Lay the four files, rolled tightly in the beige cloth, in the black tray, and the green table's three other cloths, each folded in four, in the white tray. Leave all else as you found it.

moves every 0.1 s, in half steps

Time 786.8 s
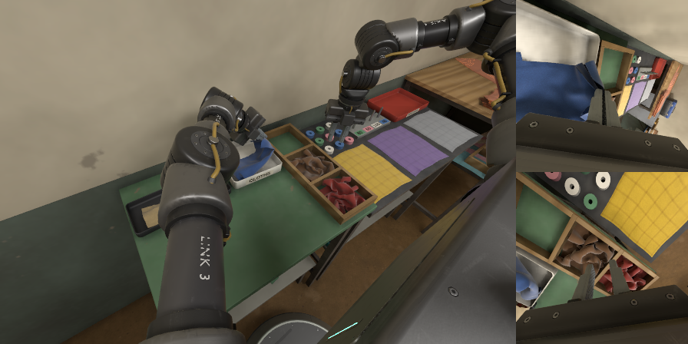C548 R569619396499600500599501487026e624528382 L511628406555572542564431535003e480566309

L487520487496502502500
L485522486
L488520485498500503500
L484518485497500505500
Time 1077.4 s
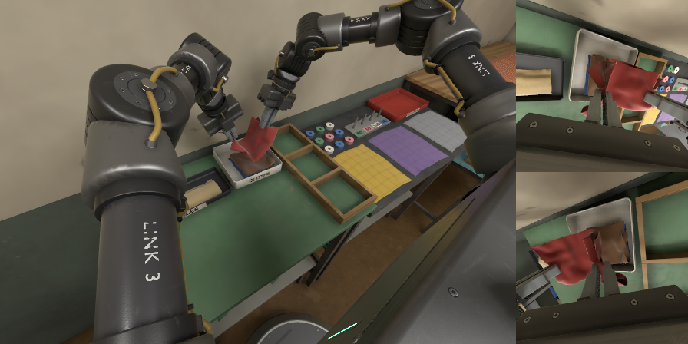C548 R509614402466592482578538550008e587531385 L486614387526593528580463548005e466542304

hold
hold
hold
hold
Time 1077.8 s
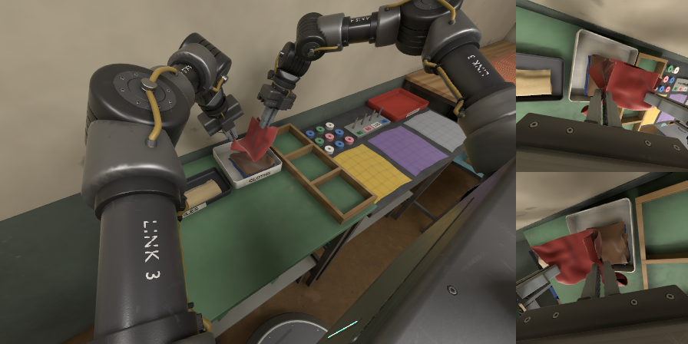C548 R509615403466592482578538550008e587531385 L486614388526593528580463548005e466542304

R508496503 L505514503502498497500
R515496510 L512532508503498495500
R523496517499498502500 L517550511504498493500
R525496521e522512507 L520560513507498493500
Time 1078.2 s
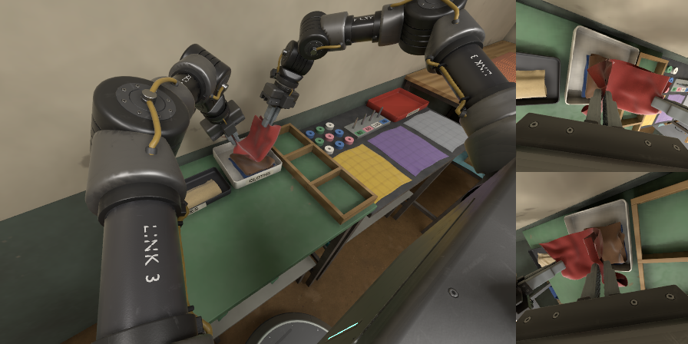C548 R512614404466592482577539550008e590530385 L488620389528591529578460548005e466547305

R523498517 L517560511507498493500
R517502511 L513554509507500493500
R511504505 L510550506506500494500
R508506503 L508548505508500495500
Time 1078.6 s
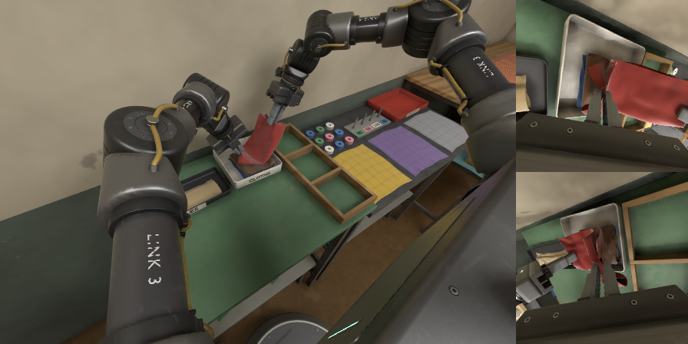C548 R516614407465592482577539550008e593532386 L491632391533588534576454547005e464556305

R508510503 L507544504508500495500
R505512503 L505538503505500496500
R502514501 L502524501
R498516499502500497500 L500514500
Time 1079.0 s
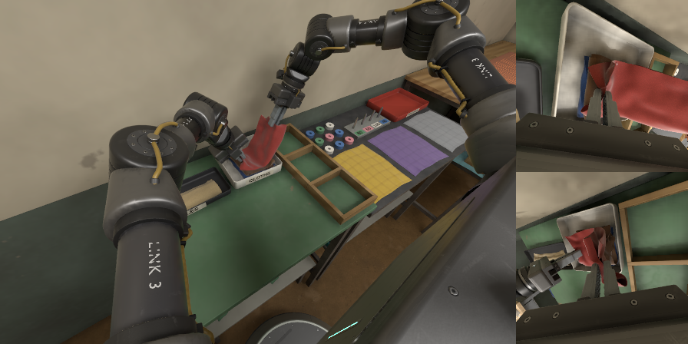C548 R517617408465592482577539550008e593534387 L492640392535586537574451545005e463563305

R493522496504502493500 L500508500
R490524494507502493500 L501508498
R490522494507500493500
R493516496506500494500 L500502500
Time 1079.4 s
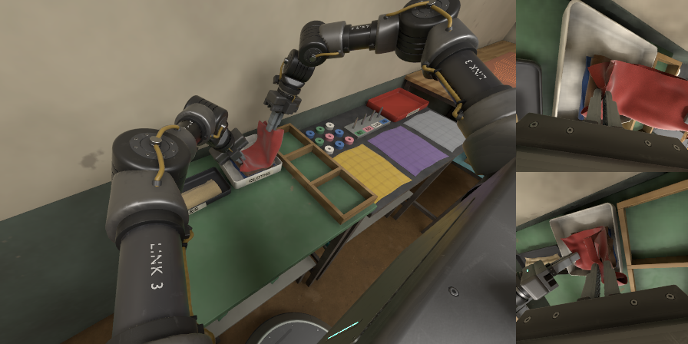C548 R515621407470594485579533551008e589535386 L492642392535586537574451545005e464564305

R498508496503500495500
hold
hold
hold
hold
